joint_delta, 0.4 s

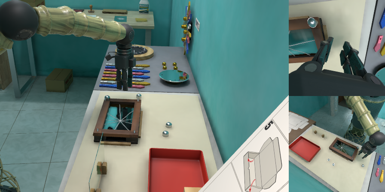R joints 130 0 52 78 -41 -70 78, 771 178 106, 1 0 -100, 38 92 1, 32. Torso joints 407. Base. Camera 866 -1094 694, 0 89 -45, 100 2 3

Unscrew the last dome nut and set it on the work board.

R603503410622603583912500 B500500500
